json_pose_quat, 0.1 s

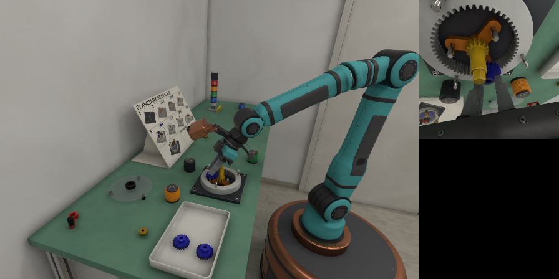R 530 288 72, 47 23 -85, -44 90 0, 20. Camera 281 969 537, 32 -85 -42, -93 -37 4
{"arm": {"position": [0.530, 0.288, 0.072], "rotation": [0.267, -0.218, 0.937, 0.061], "gripper": 0.020}}

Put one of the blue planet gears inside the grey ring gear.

{"arm": {"position": [0.531, 0.289, 0.067], "gripper": 0.000}}
